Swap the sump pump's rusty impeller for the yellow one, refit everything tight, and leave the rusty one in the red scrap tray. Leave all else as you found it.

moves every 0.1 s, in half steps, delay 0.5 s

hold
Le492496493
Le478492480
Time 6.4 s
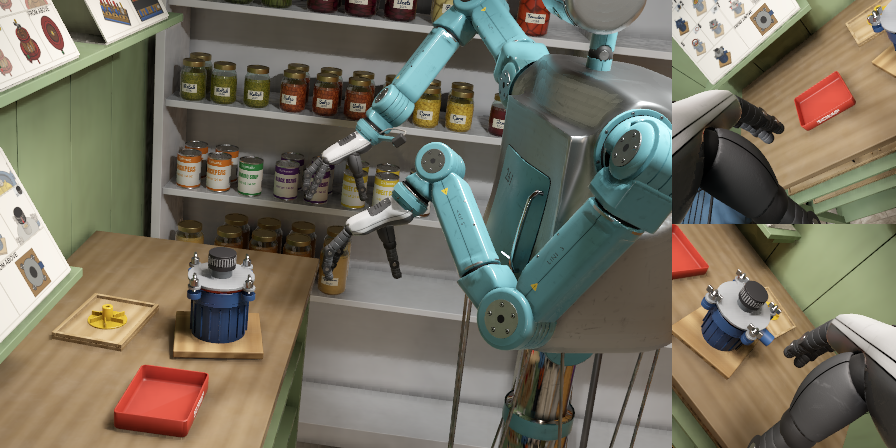C520 R515648703500600500401500484096t515488623i521606624m504606625e581546731 L528646600500600500599500516096t515512623i521394624m504394625e584640553

Le473488473
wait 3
B500499501
B501492503
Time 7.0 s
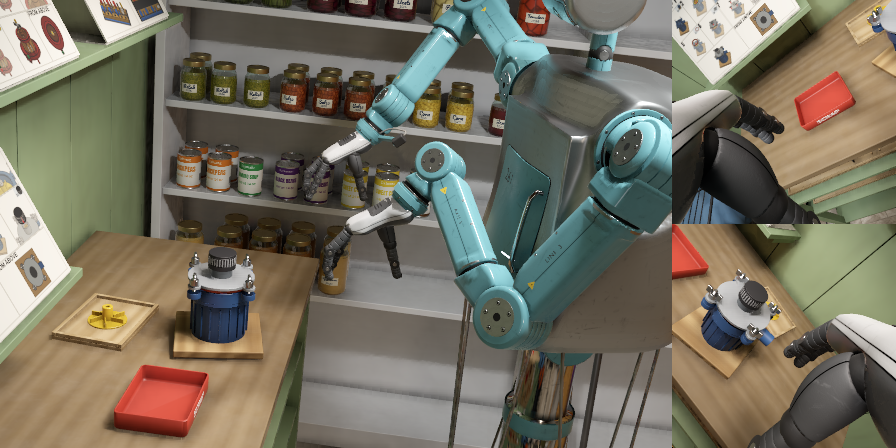C520 R515648703500600500401500484096t515488623i521606624m504606625e582546731 L528646600500600500599500516096t515512623i521394624m504394625e580638550

B503480507
B504467512
B506456516
B507447519
B508442521
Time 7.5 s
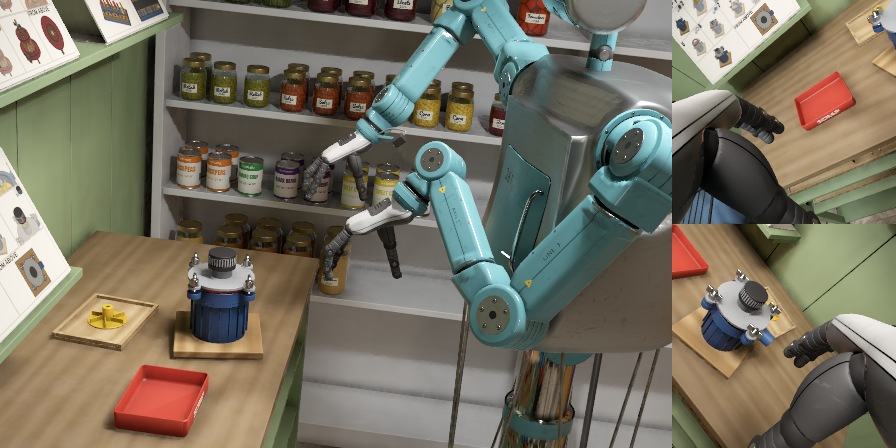C520 R515647703500600500401500483096t515488623i521606624m504606625e581546732 L527646600500600500599500517096t515512623i521394624m504394625e580638550

B509439522
B509438523
B508440522
B508445520
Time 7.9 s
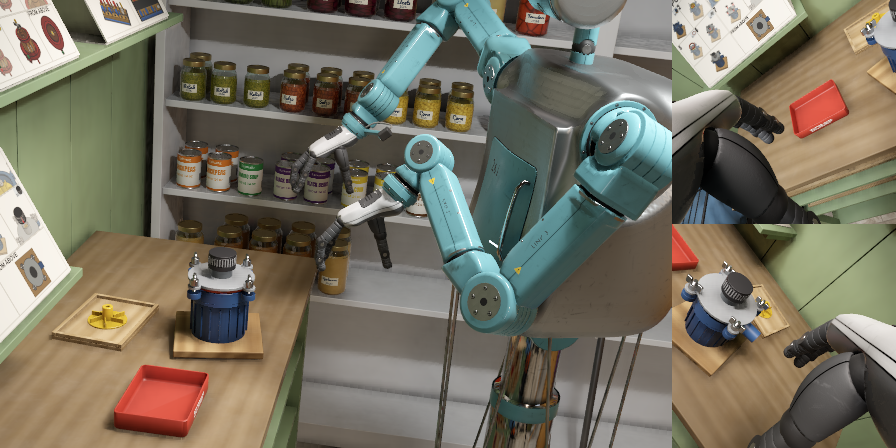C520 R505647717500600500402500479096t515488623i521606624m504606625e569546748 L522646614500600500598500521096t515512623i521394624m504394625e576638566

B507452518
B505462515
B503473510
B502485505
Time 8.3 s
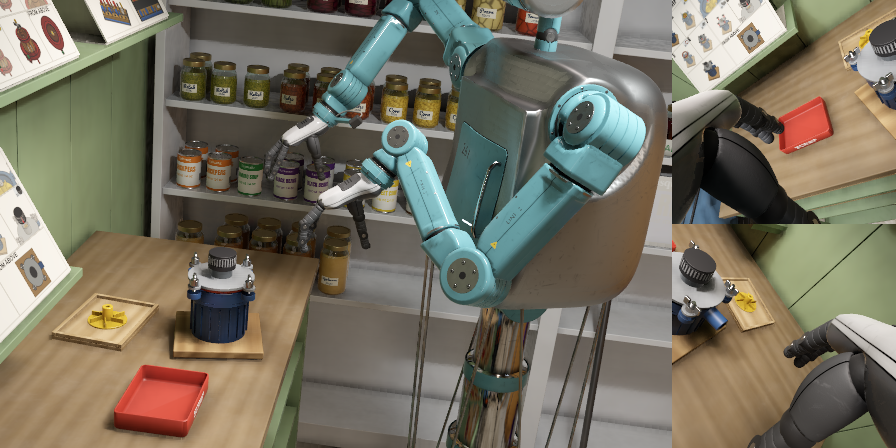C520 R488648735500600500404500472096t515488623i521606624m504606625e551546770 L513646634500600500596500528096t515512623i521394624m504394625e571638590

hold
hold
hold
hold
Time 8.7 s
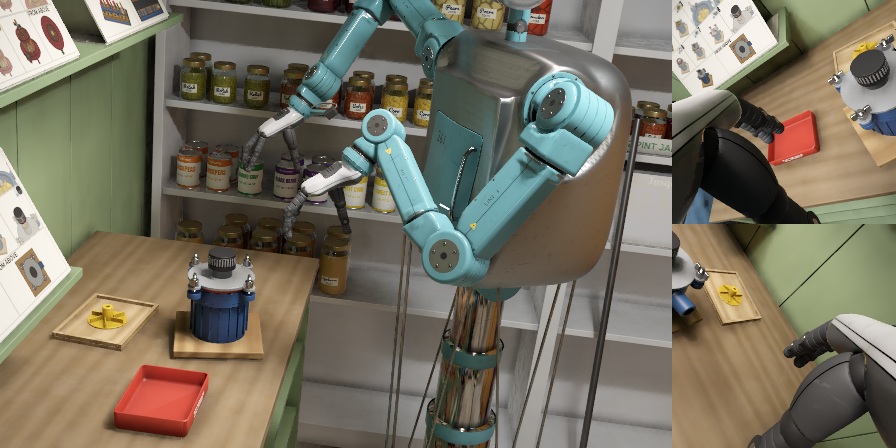C520 R477648746500600500405500468096t515488623i521606624m504606625e538546784 L506646646500600500595500532096t515512623i521394624m504394625e566638605

hold
hold
hold
hold
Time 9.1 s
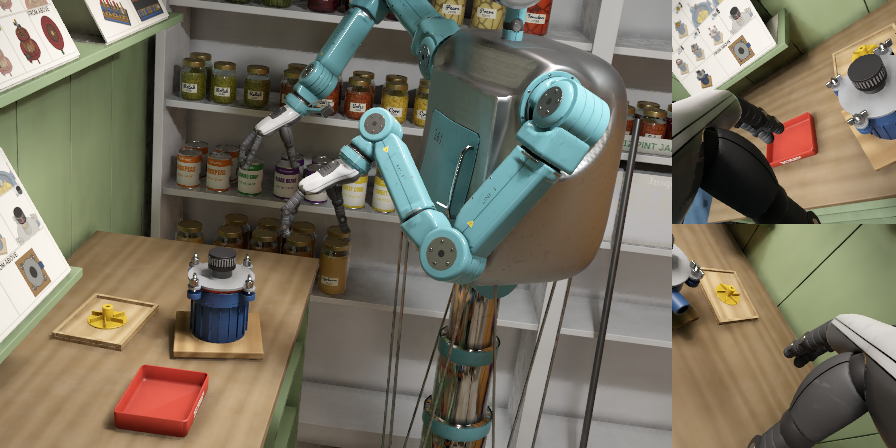C520 R477647746500600500405500467096t515488623i521606624m504606625e537546785 L506646646500600500595500533096t515512623i521394624m504394625e565638606

hold
Re508510507
Re513516512
Re516520514
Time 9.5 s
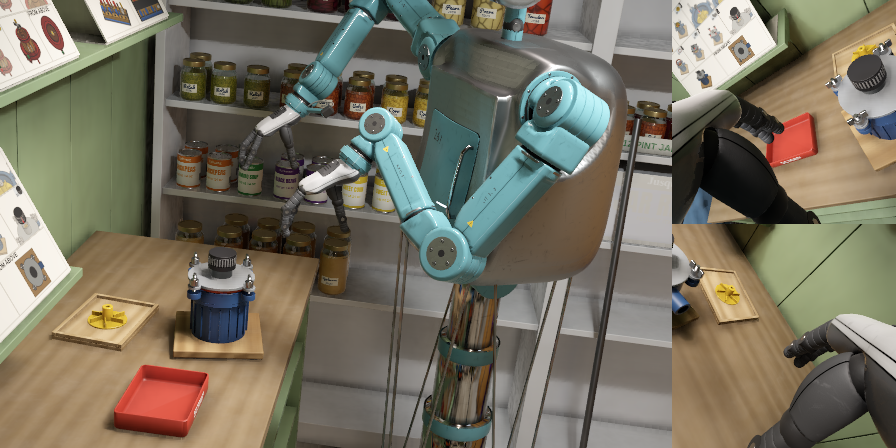C520 R477648747500600500405500468096t515488623i521606624m504606625e537546785 L506646647500600500595500532096t515512623i521394624m504394625e566638606

R497504481 L496504479500506500500e498498470
R491508451 L492510448500512500500e504496428
R483514423 L485516418500518500500e517496406
R480516407 L482520399502524499500e532496401
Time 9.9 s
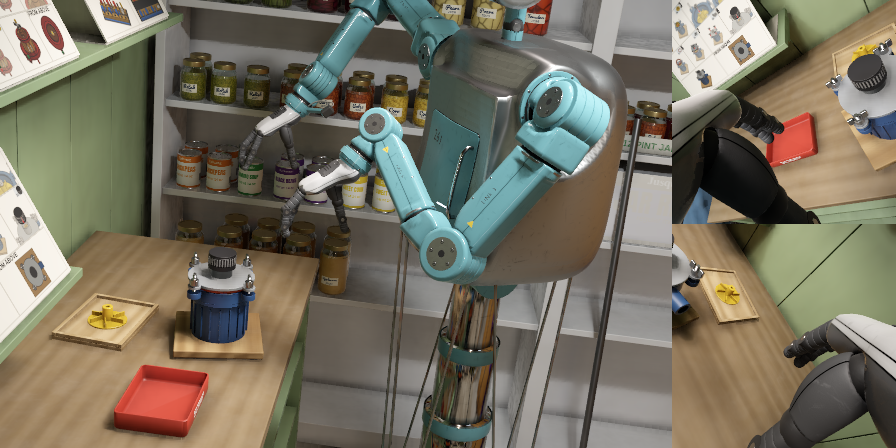C520 R477648747500600500405500468096t515488623i521606624m504606625e539547786 L506646647500600500595500532096t515512623i521394624m504394625e565638606

R481518404501498502500 L483522396502526499500e541494400
R483516410e499694494 L485520400501524502500
R482516411500500500500e491688464 L485518400501524502500
R480516403e475660437 L483520396500524500500e547482429
